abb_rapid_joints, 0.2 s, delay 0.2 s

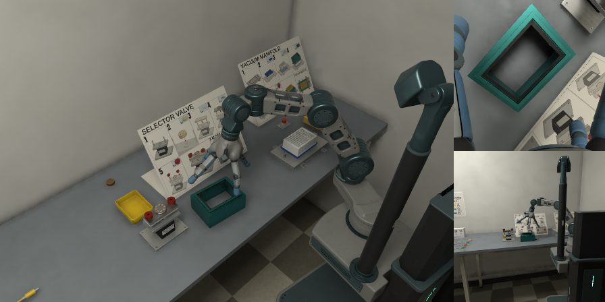R joints 19 -73 28 63 -35 75 88, 428 386 167, -1 24 -97, 100 3 -1, 160, tips 0 -94 157, 123 0 139, 0 93 157, -121 0 141. Torso joints 517. Base. Camera -357 909 1131, 61 -43 -67, -57 -82 1
MoveAbsJ [18.6,-73.2,28.4,63.2,-35.1,74.6,87.6], vmax, fine, tool0;
g_MoveTo 160.4;
Set_thumb [0.0,-93.6,157.5];
Set_index [123.2,0.0,138.9];
Set_middle [0.0,93.5,157.2];
Set_ring [-121.3,0.0,140.7];
Set_torso [517.1];
Set_base [0.0,0.0,0.0];

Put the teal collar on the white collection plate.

MoveAbsJ [22.4,-77.6,31.0,61.1,-33.4,74.2,86.5], vmax, fine, tool0;
g_MoveTo 153.3;
Set_thumb [0.0,-86.5,157.9];
Set_index [123.9,0.0,137.8];
Set_middle [0.0,87.5,157.2];
Set_ring [-123.7,0.0,137.5];
Set_torso [515.9];
